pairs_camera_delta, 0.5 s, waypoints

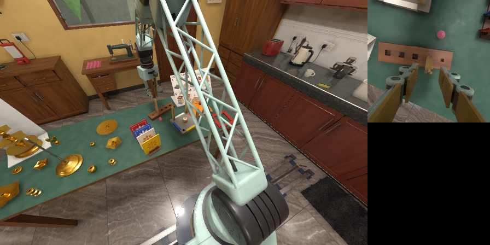R -245 -222 1001, 0 66 75, -73 51 -45, 44. Camera 1585, 0 -66 -75

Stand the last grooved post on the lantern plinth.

position x=+0 y=+36 z=+40 rotation rx=+0.1 ry=+0.1 rz=+0.1
